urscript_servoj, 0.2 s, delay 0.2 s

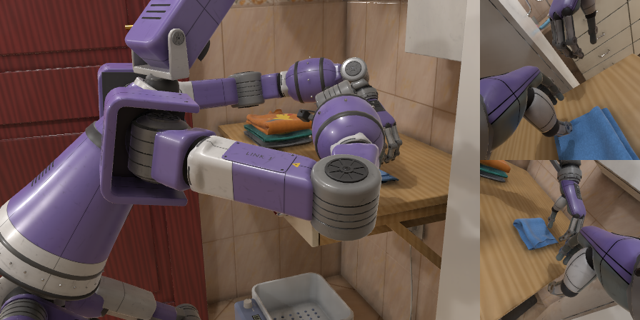R joints 115 49 -70 121 61 -66 39, 539 -63 881, 13 10 -99, 81 57 17, 43, tips 15 18 124, 21 76 125, 4 76 125, -13 76 122. L joints 121 25 -74 59 113 -73 -56, 642 46 861, 1 -10 -99, -8 99 -10, 43, tips 15 -18 124, 21 -76 125, 4 -76 125, -12 -76 122. Torso joints 258. Base. Camera 19 -978 1268, 25 91 -33, 96 -28 -5
servoj([2.0021, 0.8533, -1.2181, 2.1188, 1.0712, -1.1439, 0.6778]) # right
rq_move(141) # right
set_thumb([0.015, 0.018, 0.124]) # right
set_index([0.021, 0.076, 0.125]) # right
set_middle([0.004, 0.076, 0.125]) # right
set_ring([-0.013, 0.076, 0.122]) # right
servoj([2.1176, 0.4337, -1.2997, 1.0226, 1.9798, -1.2747, -0.9719]) # left
rq_move(141) # left
set_thumb([0.015, -0.018, 0.124]) # left
set_index([0.021, -0.076, 0.125]) # left
set_middle([0.004, -0.076, 0.125]) # left
set_ring([-0.012, -0.076, 0.122]) # left
set_torso([0.258])
set_base([0.000, 0.000, 0.0000])

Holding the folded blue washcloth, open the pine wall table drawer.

set_index([0.021, 0.075, 0.125]) # right
set_middle([0.004, 0.075, 0.125]) # right
set_ring([-0.013, 0.075, 0.122]) # right
servoj([2.0728, 0.5409, -1.2443, 1.0631, 2.0084, -1.3065, -1.0406]) # left
rq_move(129) # left
set_thumb([0.015, -0.016, 0.124]) # left
set_index([0.021, -0.078, 0.125]) # left
set_middle([0.004, -0.078, 0.125]) # left
set_ring([-0.012, -0.078, 0.122]) # left
